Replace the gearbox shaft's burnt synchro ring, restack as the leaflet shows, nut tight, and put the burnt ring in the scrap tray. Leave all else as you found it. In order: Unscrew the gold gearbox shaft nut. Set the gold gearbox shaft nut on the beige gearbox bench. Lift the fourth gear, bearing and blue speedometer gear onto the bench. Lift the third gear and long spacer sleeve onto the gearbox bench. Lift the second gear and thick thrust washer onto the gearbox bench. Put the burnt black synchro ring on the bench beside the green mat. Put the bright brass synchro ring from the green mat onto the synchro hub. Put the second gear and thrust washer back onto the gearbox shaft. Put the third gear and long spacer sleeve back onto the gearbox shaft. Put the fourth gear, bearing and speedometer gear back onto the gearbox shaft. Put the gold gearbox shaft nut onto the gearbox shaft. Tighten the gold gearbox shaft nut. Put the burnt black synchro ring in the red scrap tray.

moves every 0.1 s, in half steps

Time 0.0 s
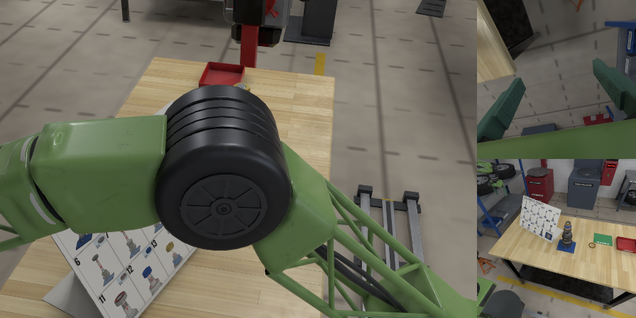C537 R390673341500600500485500401104e501578351

hold
R508494503500506500500
R519482507500516500500
R540462516500532500500
R557446524500548500500
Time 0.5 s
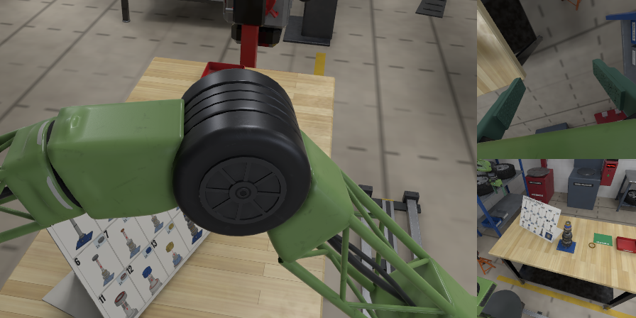C537 R396668343500600500468500405104e505573352

R571434528500558500500
R575432529500562500500
R576432531500564500500
R580434531500566498500
R582440532500568498500
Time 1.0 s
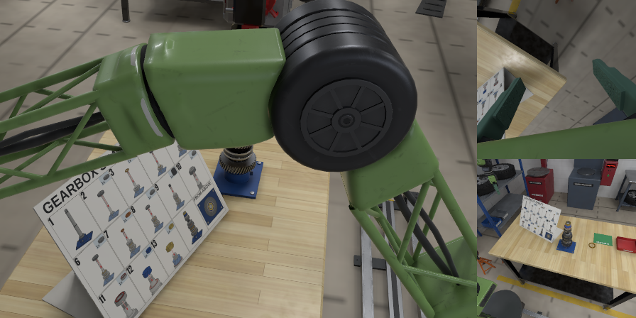C537 R417650352500600500420500439104e526557357

R582450534500570500500
R584462534500570500500
R584472534500570498500
R582484532500570498500
R584492534500570500500
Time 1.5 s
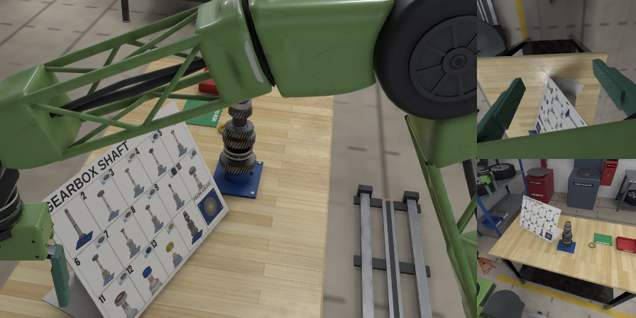C537 R439642361500600500400500501104e548545361

R584496534500570500500
R584498534500570500500
R580500531500570500500
R580500531500568498500
R565500525500556498500
